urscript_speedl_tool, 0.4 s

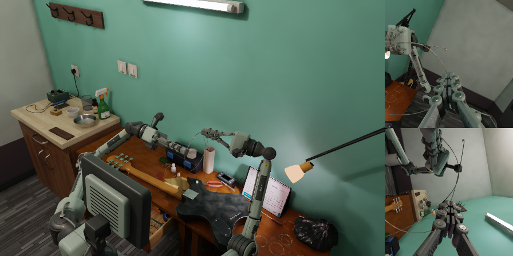R 69 550 881, -91 -9 41, 23 -93 30, 0. L -15 557 767, 80 0 -60, -46 -64 -61, 0. Camera 1788, 2 52 86, 100 -3 0

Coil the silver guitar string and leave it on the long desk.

speedl(in_tool([0.000, 0.000, 0.000, 0.00, 0.00, 0.00]), a=5) # right
rq_move(255) # right
speedl(in_tool([0.000, 0.000, 0.000, 0.00, 0.00, 0.00]), a=5) # left
rq_move(198) # left
